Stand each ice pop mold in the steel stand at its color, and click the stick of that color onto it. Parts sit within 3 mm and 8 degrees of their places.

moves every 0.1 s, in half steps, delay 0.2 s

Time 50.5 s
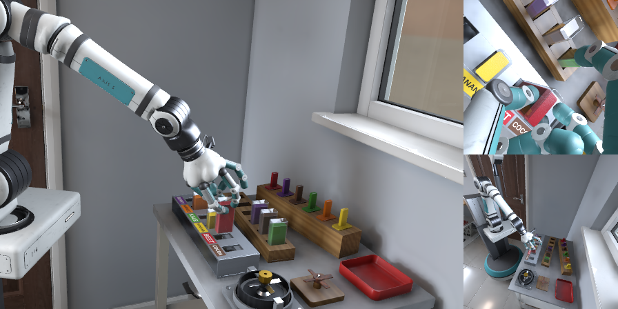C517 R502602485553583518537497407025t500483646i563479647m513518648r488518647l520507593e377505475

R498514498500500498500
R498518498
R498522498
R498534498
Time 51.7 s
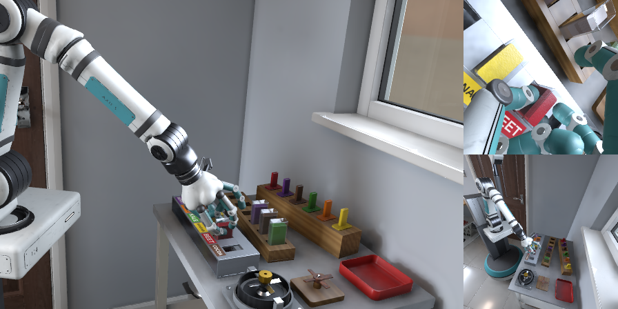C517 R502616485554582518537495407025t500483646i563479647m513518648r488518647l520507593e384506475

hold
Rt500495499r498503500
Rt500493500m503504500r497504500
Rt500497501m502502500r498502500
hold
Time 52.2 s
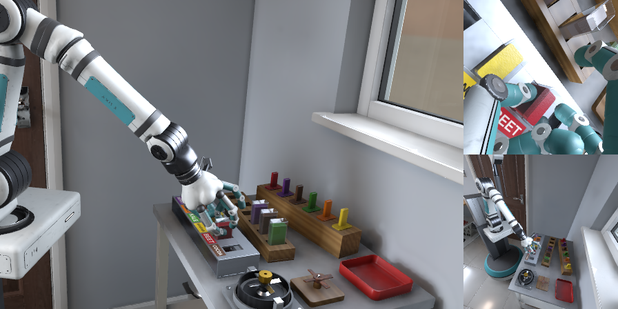C517 R502616485554582518537495407032t500478645i563479647m514521648r486521647l520507593e384506475

Rt500501502
hold
Rt500502502
Rt500502501
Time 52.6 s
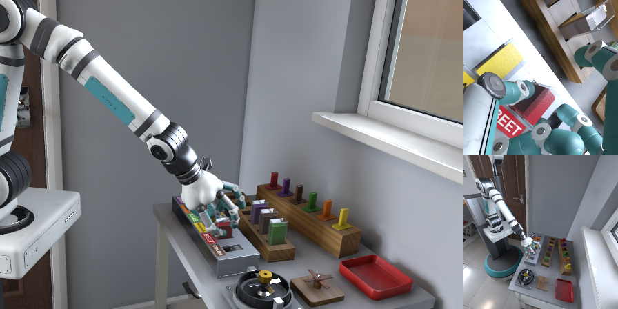C517 R502616485554582518537495407036t500476647i563479647m516522648r484522647l520507593e384506475

Rt500501500
Rt500499499
Rm501500499r499501499
R500488500t500498499
R500472500m501501499
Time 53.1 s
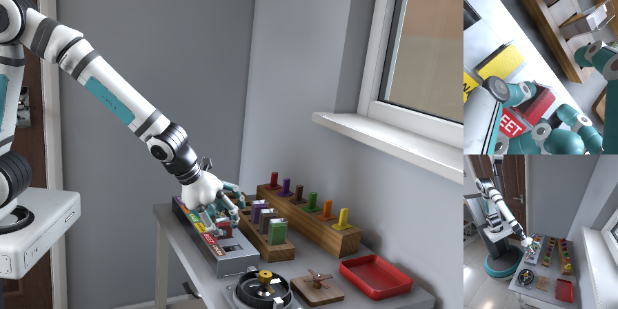C517 R502616485554582518537495407036t500477647i563479647m516522647r484522647l520507593e384506475

R500446502
R505430506
R522432528
R538448553502502502500
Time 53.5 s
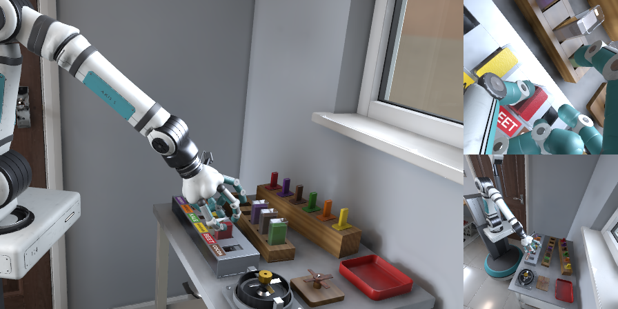C517 R502608485554582518537495407038t500476647i563479647m517523647r483523646l520507593e379505475

R550474570504504504500
R556496575
R560506577502502502500
R558508577504502500500
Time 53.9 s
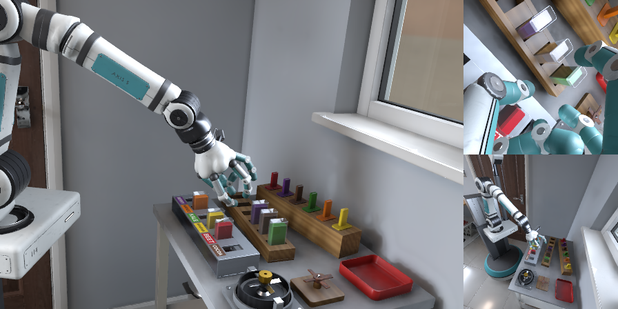C517 R511600497553583518536497407038t500476647i563479647m517523647r483523646l520507593e387506477

R552512573504502500500
R543518562504502500500
R527520540502502500500
R511518517
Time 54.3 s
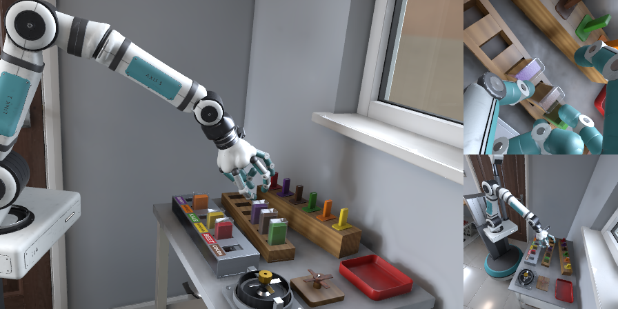C517 R523603513552584518534499406038t500476647i563479647m517523647r483523646l520507593e400510482

R502510502
hold
hold
hold
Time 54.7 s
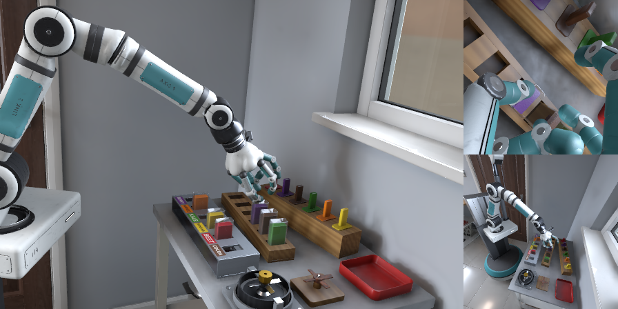C517 R526606517552584518533500406038t500476647i563479647m517523647r483523646l520507593e403511483

R496506498
R496516498502500502500
R496530498
R498538498
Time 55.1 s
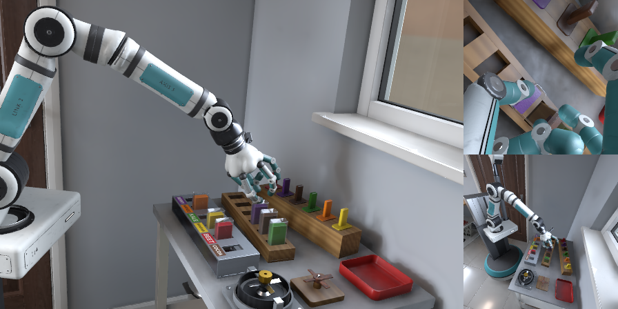C517 R525608517551584518534500406038t500476647i563479647m517523647r483523646l520507593e404511483

R498538500
R496528500
R496514498
R498502498
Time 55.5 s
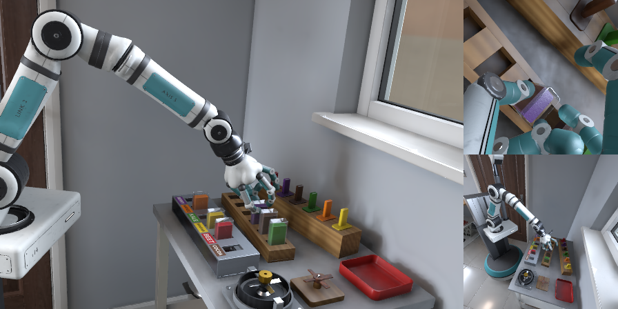C517 R525616517551584519534501406038t500476647i563479647m517523647r483523646l520507593e407513484

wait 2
Rt500506501m497497501r502497501
hold
Rt500507500
Rm497496500r503496500
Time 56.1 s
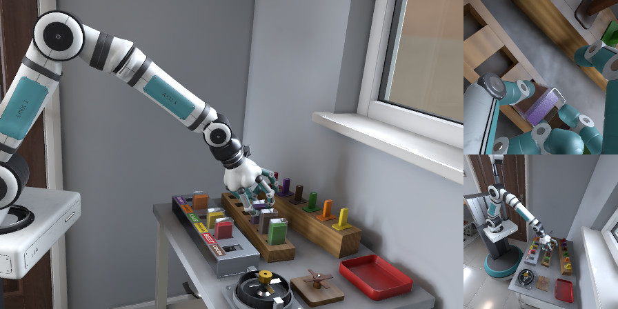C517 R525616517551584519534501406035t500478647i563479647m516522647r484522647l520507593e407513484

Rm497496499r503496499
Rt500503499m497495499r503495499
Rt500505498m497494498r504495499
Rt500507497m497493498r504495499
Rt500508496m496492497r504494498
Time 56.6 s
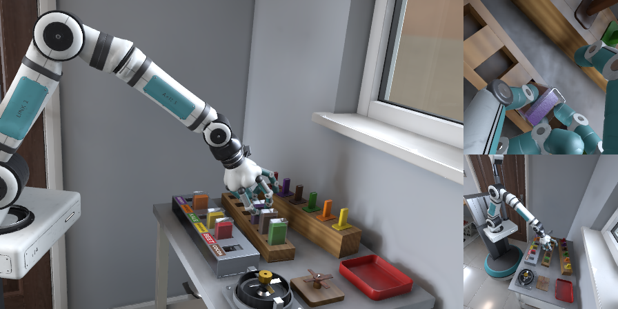C517 R525616517551584519534501406027t500482648i563479647m513519648r486519648l520507593e407513484

Rt500510495m496492496r505492496
Rt500511494r504492496
Rt500512494r503492496
R498494498
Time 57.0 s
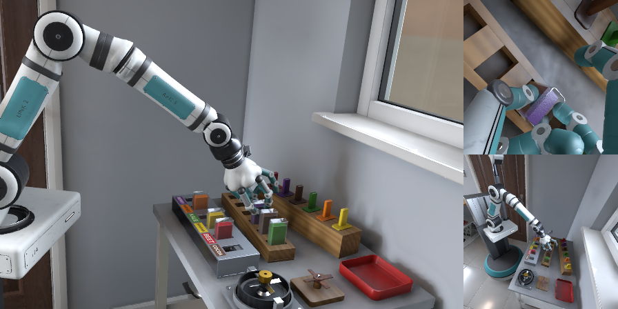C517 R525616517551584519534501406025t500482647i563479647m513517648r488518648l520507593e407513484

R498482498
R498466498
R498436500
R492414501
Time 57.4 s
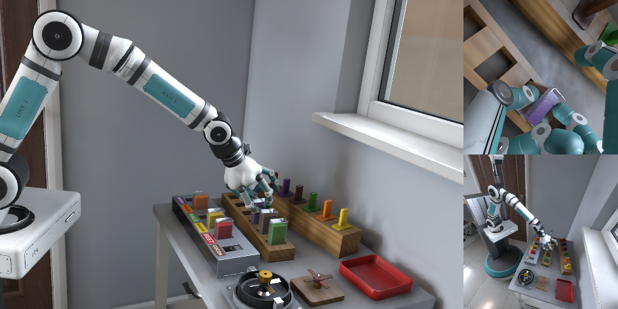C517 R525612517551584519534501406025t500483647i563479647m513518648r487518648l520507593e406512484

R465412513
R436428527498498498500
R413446537
R404462540498498500500
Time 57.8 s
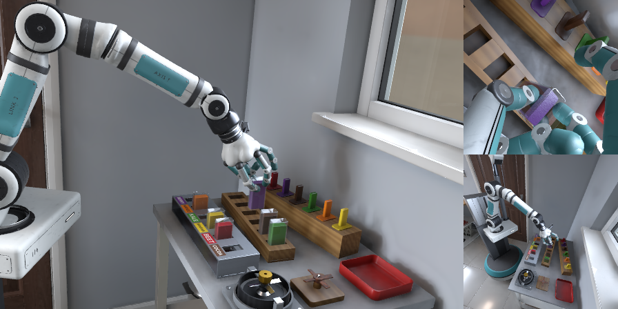C517 R519597520552584519534500406025t500483647i563479647m513518648r487518648l520507593e395508482

R400476542498496500500
R400484544
R398492544500496500500
R402506544500496500500
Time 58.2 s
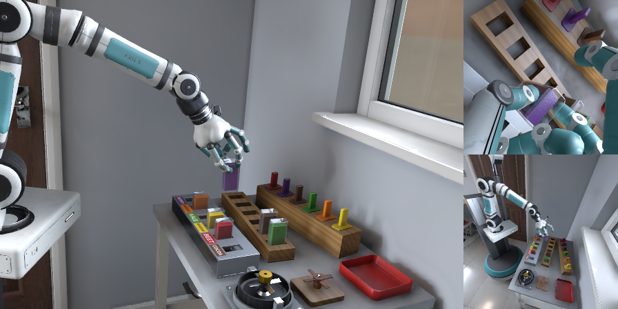C517 R498591530552583518536498407025t500483647i563479647m513518648r487518648l520507593e378505478

R415532537
R436552527498498500500
R465552515
R486538505
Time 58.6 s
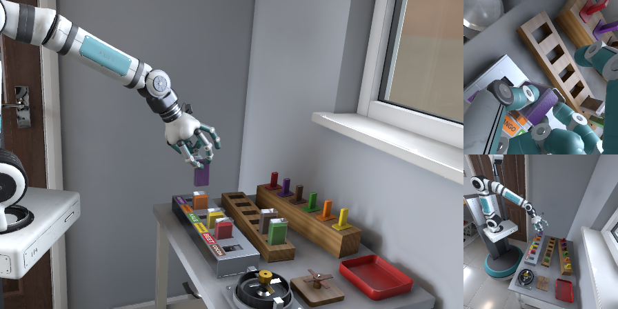C517 R480597538553583518537497407025t500483647i563479647m513518648r487518648l520507593e369505474

R496520500
hold
hold
hold
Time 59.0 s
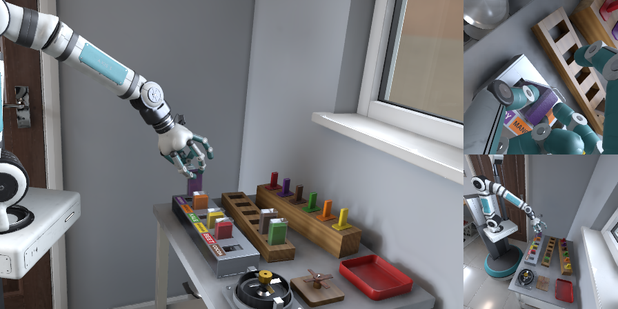C517 R479602539552583518538497408025t500483647i563479647m513518648r487518648l520507593e371505475

R500498496502500502500
R500502494504500504500
R500508494
R500514496502500502500
R498518498
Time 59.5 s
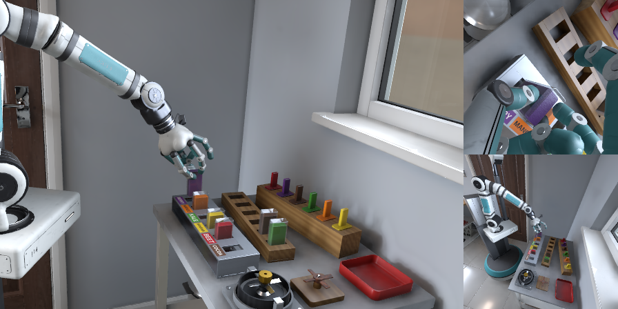C517 R479603538551584520538499407025t500483647i563479647m513518648r487518648l520507593e371505475

R498522500
R498534500
R498544498
R498542498
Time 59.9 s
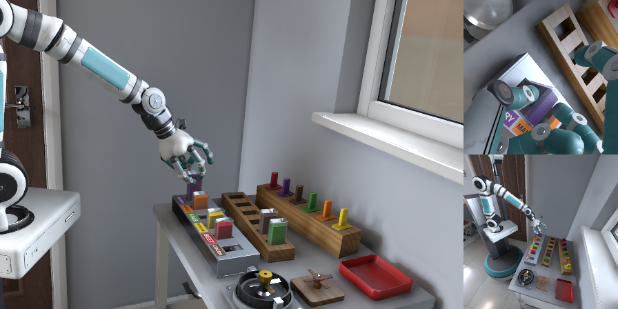C517 R479608538550584520538500407025t500483647i563479647m513518648r487518648l520507593e374505477

R500530498
R498516498
hold
hold
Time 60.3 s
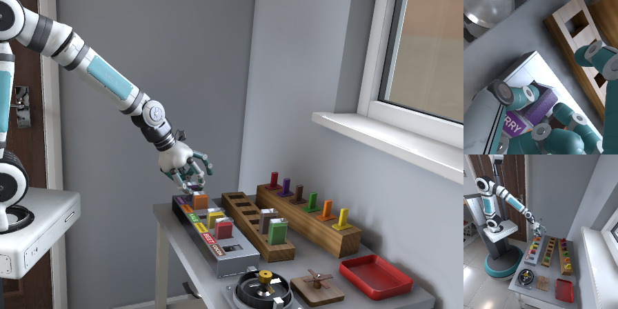C517 R479616538550584520538499407025t500483647i563479647m513518648r487518648l520507593e377505479

hold
Rt500495499m502503500r498503500
hold
Rt500495499m503503500r498503500
R500498498t500494499m503504500r497504500
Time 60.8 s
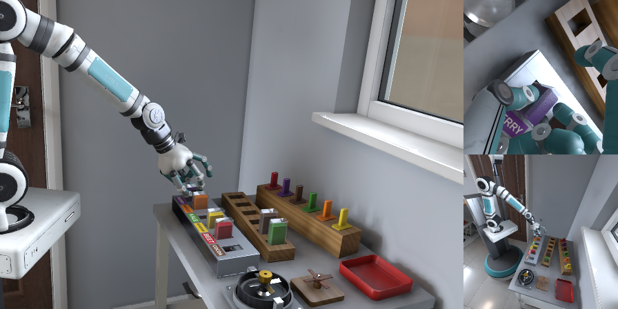C517 R479616538550584520538499407028t500481647i563479647m513519647r487519648l520507593e377505479

Rt500495501m502502500r498502500
Rt500498501
Rm501501499r499500499
hold
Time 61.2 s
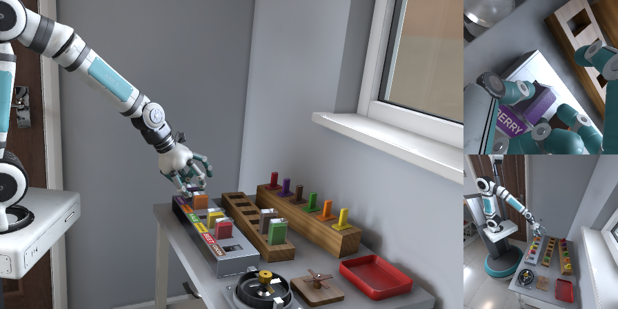C517 R479616538550584520538500407038t500474647i563479647m516522647r484522648l520507593e377505479

Rr500501499
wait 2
R498484498
R500466498
R506440495
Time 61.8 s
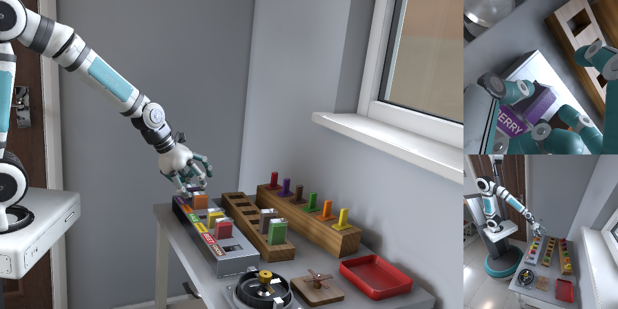C517 R479615538550584520538500407038t500475647i563479647m517523646r484523647l520507593e377505479

R517426485
R545442466500502500500
R575470448
R591490439500502498500
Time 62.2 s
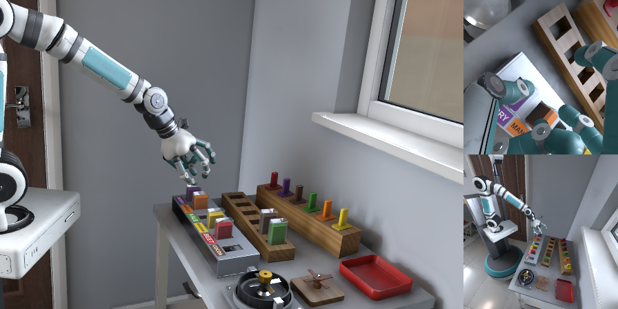C517 R483602535550584520538500407038t500475647i563479647m517523646r484523647l520507593e373505476

R594496436500502498500
R592500435500504498500
R592500435
R592502435500502498500
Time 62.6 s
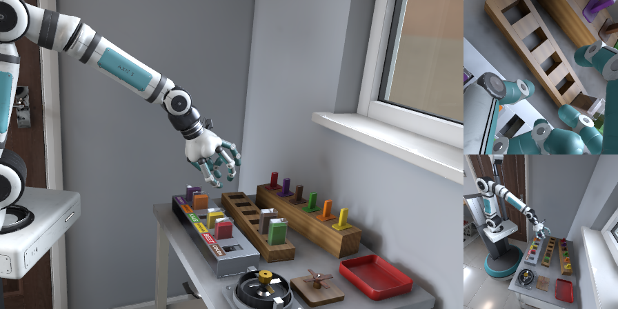C517 R503601522551584519536500407038t500475647i563479647m517523646r484523647l520507593e384506480

R589504437500502498500
R585508439500504498500
R577510444
R551514462500502498500
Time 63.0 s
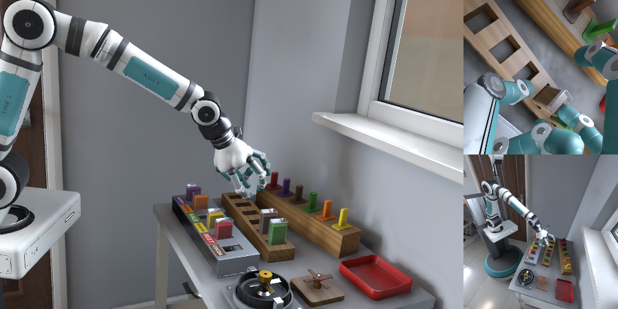C517 R523603509551584519534500406038t500475647i563479647m517523646r484523647l520507593e399509480

R526516480
R509510493
R500502496
hold
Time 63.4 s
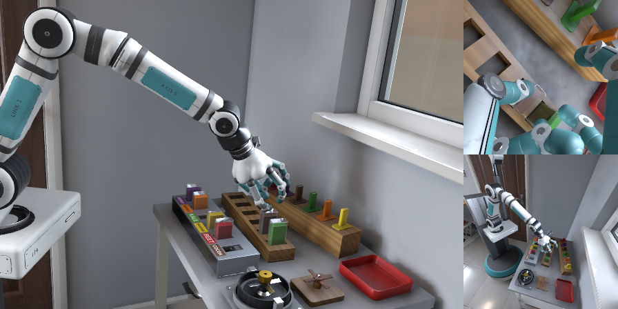C517 R531606504552583519534500406038t500475647i563479647m517523646r484523647l520507593e406512480

hold
R498506498
R496516498
R496530496502502500500
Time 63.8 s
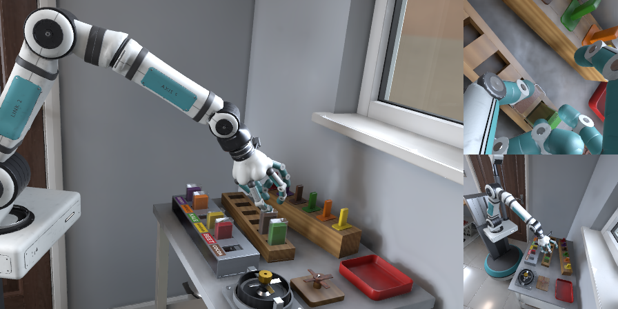C517 R531607504552583518534500406038t500475647i563479647m517523646r484523647l520507593e406512480

R496540498
R498540498
R498528498
R498512498
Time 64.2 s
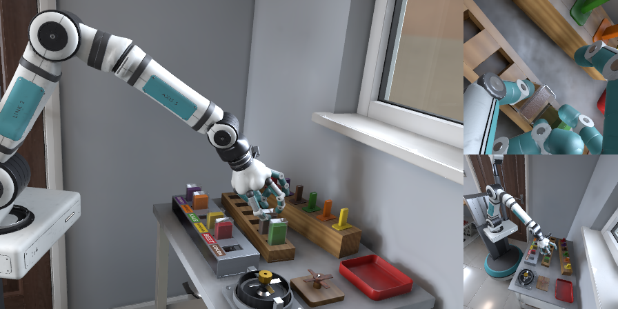C517 R530615503552583519533501406038t500475647i563479647m517523646r484523647l520507593e409513480

hold
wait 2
Rt500506501m498497501r502496501
hold
Rt500507500
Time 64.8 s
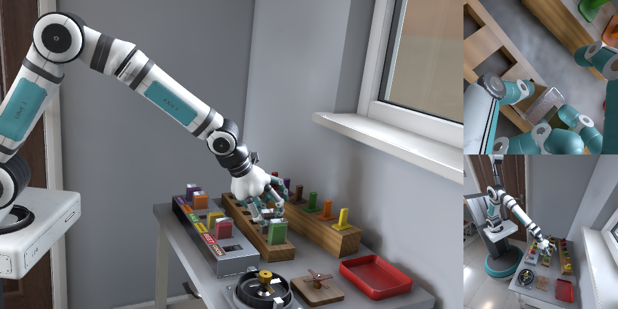C517 R530616503552583519533501406038t500475647i563479647m517523646r484523647l520507593e410514480

Rt500505499m497496500r503495499
Rt500503499m497496499r503496499
Rt500504498m497496499r504495498
Rt500506497m496495498r504494498
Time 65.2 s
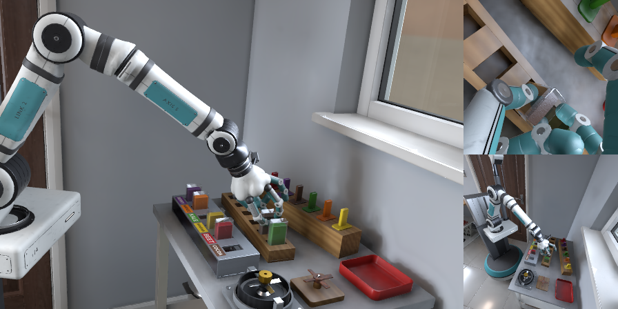C517 R530616503552583519533501406028t500482648i563479647m514519648r486519648l520507593e410514480

Rt500507496m496494498r505494497
Rt500509496m496494498r505493497
Rt500510495m496494497r505493496
Rt500511495m495493496r505492496
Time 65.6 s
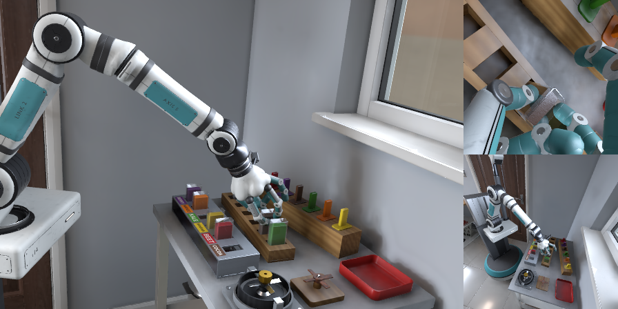C517 R530616503552583519533500406026t500482647i563479647m513518648r487518648l520507593e410514480

hold
R498496498
R498486498
R498470498
